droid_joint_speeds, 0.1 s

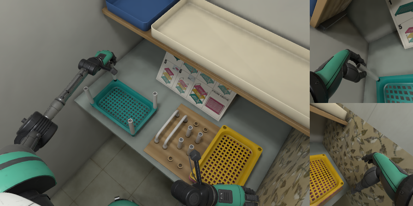R joints 12 13 -37 124 -42 -111 70, 421 -168 323, 30 -19 -94, 56 -76 33, 96, tips 15 -12 123, 21 106 124, 4 106 125, -13 107 122, -28 104 102. L joints 26 41 -5 53 30 -32 11, 567 602 173, 23 12 -97, -87 -43 -26, 13, tips 15 -30 124, 24 -58 125, 6 -58 125, -10 -43 56, -22 -42 51. Torso joints 415. Camera 170 -72 1094, 36 34 -87, 68 -73 0

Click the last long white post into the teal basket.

[0.00, 0.00, 0.00, 0.00, 0.00, 0.00, 0.00, 0.00, 0.000, 0.000, 0.000, 0.000, 0.000, 0.000, 0.000, 0.000, 0.000, 0.000, 0.000, 0.000, 0.000, 0.000, 0.000, 0.02, -0.04, -0.02, -0.11, 0.01, 0.09, -0.04, 1.00, 0.000, 0.000, 0.000, 0.000, 0.000, 0.000, 0.000, 0.000, 0.000, 0.000, 0.000, 0.000, 0.000, 0.000, 0.000, 0.000]
